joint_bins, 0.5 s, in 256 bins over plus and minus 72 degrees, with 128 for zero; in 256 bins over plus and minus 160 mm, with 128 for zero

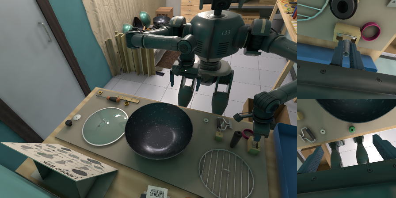R joints 104 27 -87 103 -76 97 -103, 411 -67 245, 0 0 -100, 0 -100 0, 110. L joints 92 47 -99 94 -96 91 -42, 490 279 104, -1 19 -98, -100 -1 1, 14. Torso joints 349. Base. Camera 1004 55 748, -63 -35 -69, -40 91 -10

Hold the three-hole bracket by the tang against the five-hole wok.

128 128 128 128 128 128 128 255 128 113 139 97 141 126 111 0 128 128 128 128
